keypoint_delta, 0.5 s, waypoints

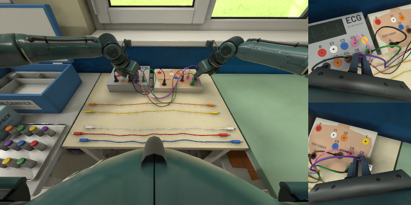R 232 356 511, -23 87 44, 87 -1 49, 11. L -95 338 469, 24 87 42, 86 1 -51, 11. Base. Head 0 49. Camera 430, 0 75 66, 100 0 0

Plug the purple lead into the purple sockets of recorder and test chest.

R500528502510503500491503490 L498526501492502502510502491 B500500500 E500500
